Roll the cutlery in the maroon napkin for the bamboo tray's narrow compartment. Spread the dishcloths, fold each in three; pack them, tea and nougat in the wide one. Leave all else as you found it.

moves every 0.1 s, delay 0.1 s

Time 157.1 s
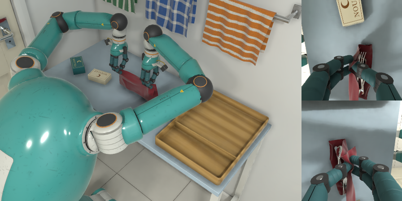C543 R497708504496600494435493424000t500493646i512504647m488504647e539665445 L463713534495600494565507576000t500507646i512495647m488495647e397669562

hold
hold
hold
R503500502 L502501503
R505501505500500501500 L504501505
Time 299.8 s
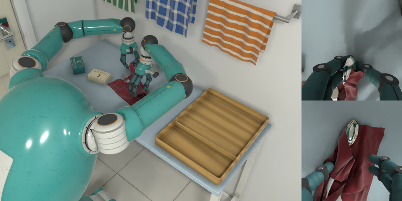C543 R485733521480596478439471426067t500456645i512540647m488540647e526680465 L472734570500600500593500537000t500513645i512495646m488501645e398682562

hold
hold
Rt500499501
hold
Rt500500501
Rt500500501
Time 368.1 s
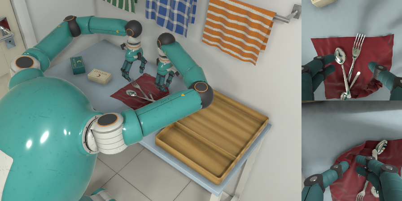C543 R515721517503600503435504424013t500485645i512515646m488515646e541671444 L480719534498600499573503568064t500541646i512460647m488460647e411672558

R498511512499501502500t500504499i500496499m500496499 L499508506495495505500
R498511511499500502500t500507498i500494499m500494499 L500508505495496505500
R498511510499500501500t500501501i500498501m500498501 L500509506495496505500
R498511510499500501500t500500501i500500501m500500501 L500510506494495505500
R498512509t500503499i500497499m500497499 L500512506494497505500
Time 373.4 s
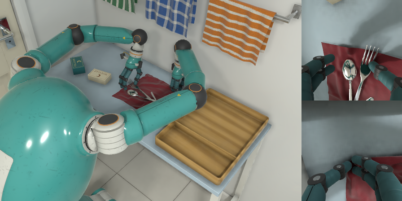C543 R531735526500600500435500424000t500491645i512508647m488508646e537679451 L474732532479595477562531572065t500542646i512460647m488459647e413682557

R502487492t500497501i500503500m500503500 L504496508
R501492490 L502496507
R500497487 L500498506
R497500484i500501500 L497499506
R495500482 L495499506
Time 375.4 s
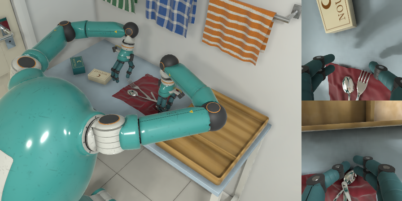C543 R516731491500600500435501424005t500488645i512511647m488510646e548675422 L464730542480595476562531572065t500542646i512460647m488459647e402680562

R497510499 L496500497
R499506500
R500502500 L499500499
hold
L500500500
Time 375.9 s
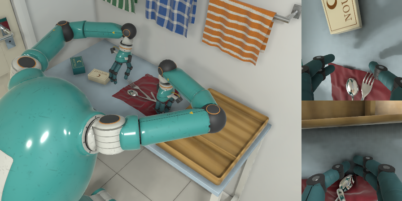C543 R514736490500600500435500424005t500488645i512511647m488510646e548677422 L462730540480595476562531572065t500542646i512460647m488459647e400680562

Lt500496500i500504500m500504500
R500500501 L501496501t500488500i500512500m500512500
L502491502500500499500t500488500i500512500
R499500502 L503488502t500488500i500512500m500512500e503486499
R498500503 L504487503t500488500i500512500m500512500e502482499
R498501503 L505489503t500496499i500503499m500504499e503488499
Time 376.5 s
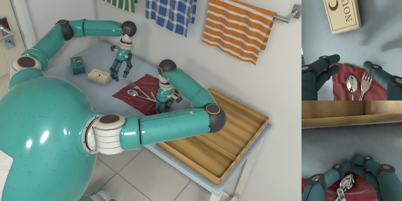C543 R514736491500600500435500424005t500488645i512511647m488510646e548677423 L462727541480595476562531572042t500530646i512471647m488471647e400678562

R499501502 L505494502501500499500t500497500i500503500m500503500e504494499
R499499503 L507496501502501498500t500498499i500502499m500502499
R499500503 L508500499503502497500t500493498i500506499m500506499
R499501502 L510502497504502497500t500499500i500501500m500501500
R499500502 L512501496504502496500t500496499i500503499m500503499
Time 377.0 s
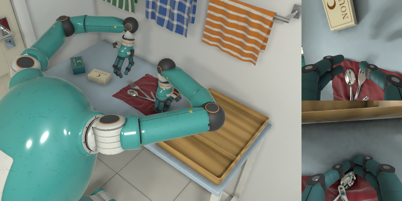C543 R513736492500600500435500424005t500488645i512511647m488511646e548677425 L466724541483596479564527572026t500522645i512478646m488478646e402674561

R499500503 L513502495503502496500t500501501i500500501m500501501
R499500503 L514502493503502497500t500498500i500502500m500502500
R499500503 L515503492504502497500t500495499i500505499m500505499
R499500503 L514503492504502496500t500501500i500500501m500499500
R499500503 L513503492503502496500t500502501i500499501m500499501
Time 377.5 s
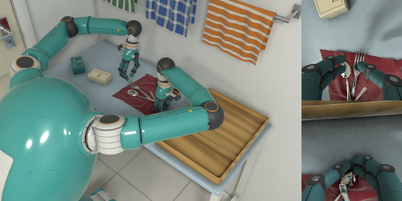C543 R513736494500600500435500424005t500488645i512511647m488511646e548678426 L474725538488598486568518571020t500519645i512481646m488481646e407674560

R499500503 L513503492503502496500
R499500503 L512503491503502497500t500502501i500499500
R499500503 L510503491503502497500
R498500503 L509503491503502497500
R498500503 L510503491503502497500
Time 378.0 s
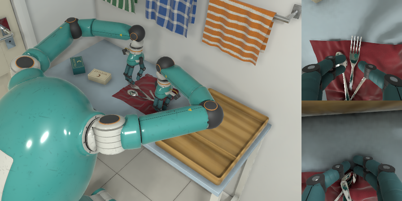C543 R512736495500600500435500424005t500488645i512511647m488511646e547678428 L480727534494600493572509569023t500521645i512481647m488480647e412674558

R499500503 L510504491503501498500
R499500502 L509505491502501498500
R499500502 L508504492502502498500
R499500502 L507504493502502498500
R500500502 L506503494502501498500
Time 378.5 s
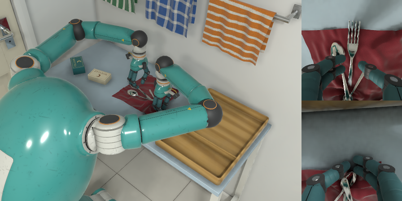C543 R512736497500600500435500424005t500488645i512511647m488511646e547678430 L486729529498600498574503567024t500521646i512480647m488480647e417675556

R500500502 L504503495
hold
hold
hold
hold
R500500500499500500500 Lt500499500i500501500m500501500
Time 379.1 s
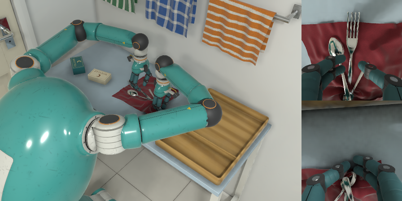C543 R511736497500600500435500424005t500488645i512511647m488511646e547678430 L487730527500600500575500566024t500521646i512480647m488480647e418675555

R500498500 L501501500t500496499i500503499m500504499
R501497499 L501503500t500499500i500501500m500501500
R502496499499501501500 L500504500t500496499i500503499m500504499
R502495499 L500504500t500500501i500500501m500499500
R502495500499500501500 L500505501
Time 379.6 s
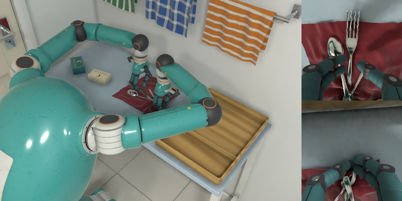C543 R512734497499600499435498424005t500488645i512511647m488511646e547678430 L488731527500600500575500566018t500518645i512483646m488483646e418676555

R503495500499500501500 L500505500t500501500i500499500m500499500
R502495499499500501500 L501505500501501500500
R502495499498500501500 L501505500
R503495500 L500504500
R502495500499500501500 L500504501
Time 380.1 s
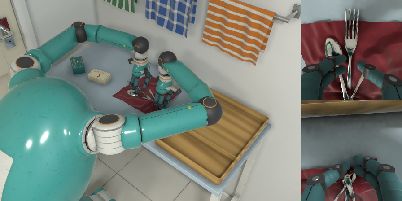C543 R513732497497600496435495424005t500488645i512511647m488511646e546677430 L488734527500600500575500566020t500519645i512482646m488482646e419677555

R502495499499500501500 L500505501
R502496499499500501500 L500505500
R502497500499500501500 L500503500
R501497500 L500502500
hold
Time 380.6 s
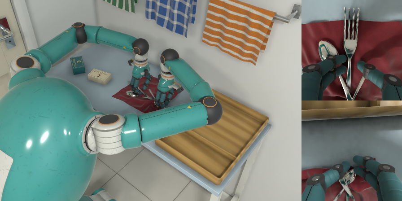C543 R514729496496600494435493424005t500488645i512511647m488511646e546676430 L488736528500600500575500566020t500519645i512482646m488482646e419678555

hold
hold
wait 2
Lt500496500i500504500m500505500
L499500499
Lt500496500
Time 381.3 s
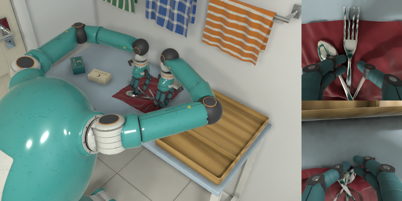C543 R514729496496600494435493424005t500488645i512511647m488511646e546676430 L488736527500600500575500566018t500518645i512483646m488483646e419678555

L499501499499499500500t500496500i500504500m500505500
L499501499t500496500i500504500m500505500
Lt500496500i500504500m500505500
Lt500496500i500504500m500505500
Lt500501500i500504500m500500499
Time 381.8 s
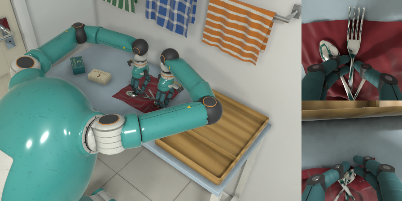C543 R514729496496600494435493425005t500488645i512511647m488511646e546676430 L487736527500600500575500566006t500512645i512489646m488490647e418679555

Li500501500m500500499
L500501500t500494498i500504499m500506498
Lt500487495i500507497m500510497
Lt500483493i500511495m500513495
Lt500485493
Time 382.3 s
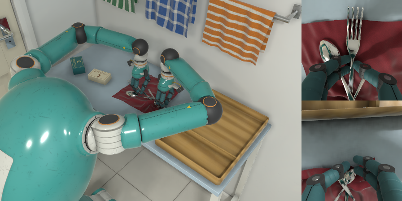C543 R514729496496600494435493425005t500488645i512511647m488511646e546676430 L487736527500600500575500566003t500510645i512491646m488491647e418679555

hold
hold
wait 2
L499499501
L498498501
L498497502
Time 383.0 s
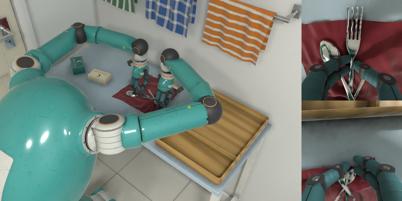C543 R514729496496600494435493425005t500488645i512511647m488511646e546676430 L487736527500600500575500566002t500510645i512491646m488491647e418679555

L498496503
L498495503
L498495503
L498496503
L498496503
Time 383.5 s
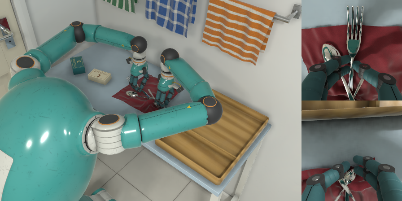C543 R514729496496600494435493424005t500488645i512511647m488511646e546676430 L486734529500600500575500566002t500510645i512491646m488491647e417677556

L498496503501501500500
L498496502
L498498502500500500500
L498499501
Li500511495m500508497
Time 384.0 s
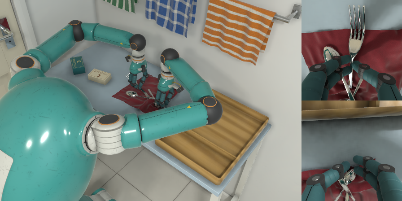C543 R514729496496600494435493425005t500488645i512511647m488511646e546676430 L485732530500600500575500566000t500504643i512495645m488497644e415676556

Lm500507497
hold
Li500505498
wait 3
R498500502t500498500i500502500m500502500 L501500500500501500500
R495500505501500499500t500490500i500510500m500510500 L501500500500502500500t500495498i500503499m500504499
R492500508t500482500i500518500m500518500 L502500501500503500500t500505501i500495501m500495501
R490500509501500499500t500476500i500525500m500525500 L502499501500503500500t500514503i500487502m500487502
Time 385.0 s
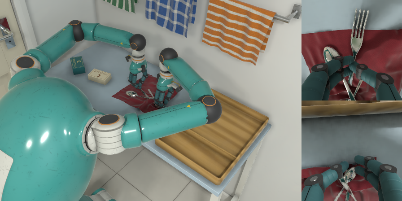C543 R513729498497600495435494424016t500483646i512516647m488515646e546676431 L485732530500600500576500564000t500504643i512496644m488497645e415676556

R490499510502500499500t500473500i500527500m500527500 L502499501500503500500t500515503i500486502m500485502
R490499510502500499500t500479500i500521500m500521500 L503500501500504500500
R490499509502500499500m500513500 L503500501500503500500
R491500508 L502500501500503500500m500498500
R493500507501499499500 Lt500501500
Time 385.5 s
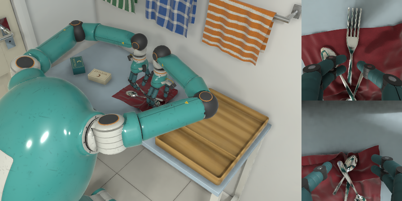C543 R507729503498600498435497424077t500452646i512546647m488546647e544676437 L486732531500600500580500560020t500519646i512482647m488482647e416676556

R496500505 L501500500500502500500
R498500502501500500500
hold
hold
hold
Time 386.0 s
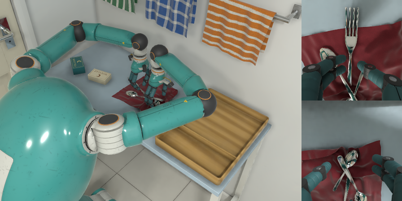C543 R506729505499600499435499424079t500451646i512547647m488547647e543676440 L487732531500600500582500558021t500519646i512481647m488482647e417676556

R500501500
R500502500 L500501500
R500504500 L500503500
R499505501 L500504500
R499505501 L500504500
R500505500 L500504500
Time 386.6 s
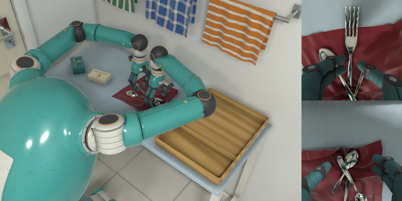C543 R505731505499600499435499424079t500451646i512547647m488547647e543677440 L487733531500600500582500558021t500519646i512481647m488482647e417677556

R500506500 L500503500
R500506500 L500503500500499500500
R500506500 L500504501
R500506500 L500504501
R500505500 L500503500
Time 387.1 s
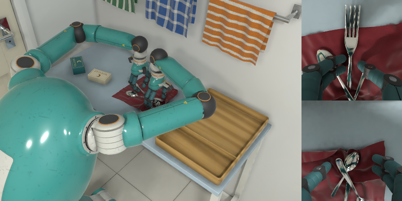C543 R505734505499600499435499424079t500451646i512547647m488547647e543679440 L487735531500600500581500558021t500519646i512481647m488482647e417678556

R499504500
R499503500 L500501500
L500501500
hold
hold
hold
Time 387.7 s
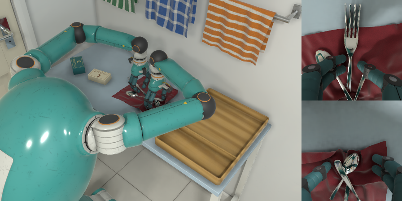C543 R505735505499600499435499424079t500451646i512547647m488547647e543680440 L487736531500600500581500558021t500519646i512481647m488482647e417679556

R500503500
R500507500
R500508500
R500508500499500500500
hold
hold
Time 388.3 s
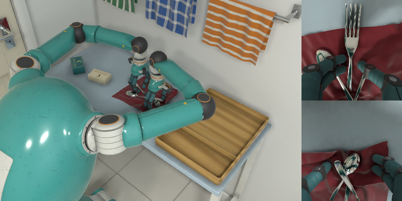C543 R505736505500600500435500424079t500451646i512547647m488548647e543680440 L487736531500600500581500558021t500519646i512481647m488482647e417679556

R500507499
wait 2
Lt500495500i500505500m500505500
Ri500501500 L500501500
Lt500495500i500505500m500505500
R500506500 L499501500500501500500t500495500i500505500m500505500
Lt500495500i500505500m500505500
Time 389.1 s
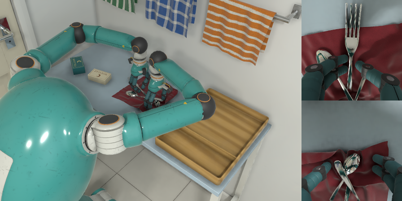C543 R505736505500600500435500424079t500452645i512548646m488548646e543680440 L486736530500600500581500558012t500515646i512486647m488486647e416679556

Rt500499500 Lt500495500i500505500m500506500
Lt500495500i500505500m500506500
Lt500499499i500501499m500502499
L501501501t500489495i500509496m500509496
Lt500479489i500516492m500517492
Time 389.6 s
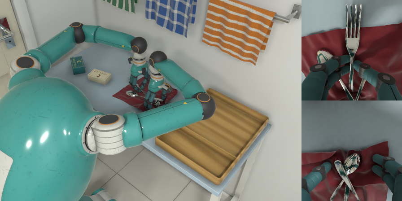C543 R505736505500600500435500424079t500452645i512548646m488548646e543680440 L486736530500600500582500558004t500511646i512490647m488490648e416679556

Lt500473485i500521490m500522489
hold
Lm500521490
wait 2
Ri500500501m500499501
hold
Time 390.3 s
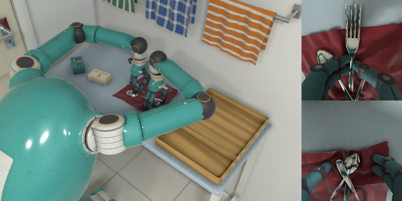C543 R505736505500600500435500424079t500452645i512548646m488548646e543680440 L486736531500600500582500558001t500509645i512491646m488491647e416679556

Rt500498501 L500501501
hold
hold
hold
Ri500500499 L500501501
L500501502
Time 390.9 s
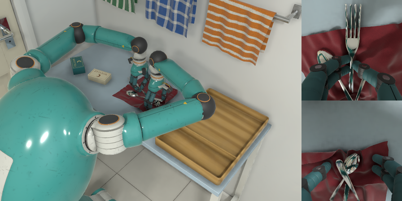C543 R505736505500600500435499424079t500451646i512547647m488547647e543680440 L486736531500600500582500558001t500509645i512491646m488491647e416679556

Rt500499500i500501499m500500499 L499501503
Ri500501500 L498501504
L498501504
L498501504
L497501504
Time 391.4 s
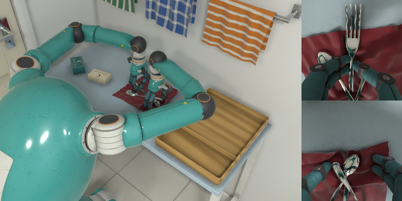C543 R505736505500600500435500424079t500451646i512548646m488548646e543680440 L485736532500600500582500558001t500509645i512491646m488491647e415679556

L497501504
L498501504
Rm500500501 L498500504
Ri500500501 L498500504500499500500
L498501504
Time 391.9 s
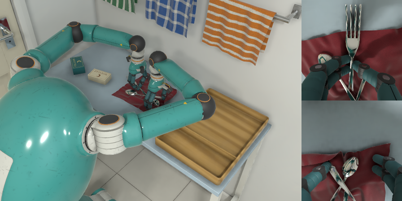C543 R505736505500600500435500424079t500451646i512548646m488547646e543680440 L484736534500600500582500558001t500509645i512491646m488491647e413679557

L499501504
L499500503
hold
hold
L500501501
Rm500501500
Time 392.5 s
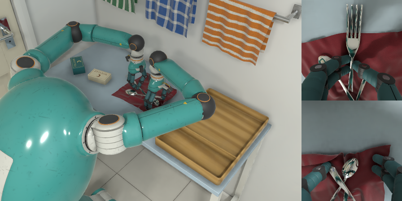C543 R505736505500600500435500424079t500451646i512548647m488547647e543680440 L483736535500600500581500558001t500509645i512491646m488491647e412679558

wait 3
Ri500500499
Rm500502500
L500501502
L499501502
L498501503
Ri500500501 L498500504
L498500505
